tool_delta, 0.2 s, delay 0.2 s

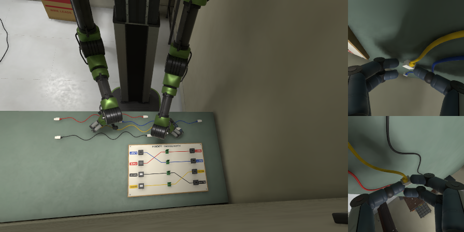R -248 1105 418, -63 75 -19, -29 -46 -84, 2, tips 0 -11 130, 12 15 131, -12 2 127. L 241 1151 453, 74 67 10, -38 28 88, 24, tips 0 21 130, 12 -20 131, -12 -20 131. Base. Camera 1162, 16 89 42, 98 -18 0

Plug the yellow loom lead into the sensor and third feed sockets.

R500500500500500500498t500505498i500486492m500500500 L503499501500500500500t500500500i500500500m500500500 B500500500
